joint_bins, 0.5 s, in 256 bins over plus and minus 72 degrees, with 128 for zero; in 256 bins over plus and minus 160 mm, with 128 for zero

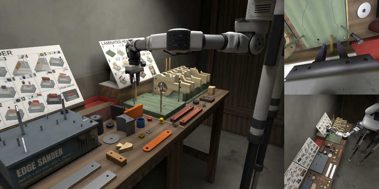R joints -67 95 97 89 85 84 156, 755 218 929, -1 0 -100, -5 100 0, 34. Torso joints 688. Base. Camera -13 995 1248, 64 -69 -33, -74 -67 -2

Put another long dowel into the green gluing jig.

128 131 125 129 125 131 128 79 128 128 128 128
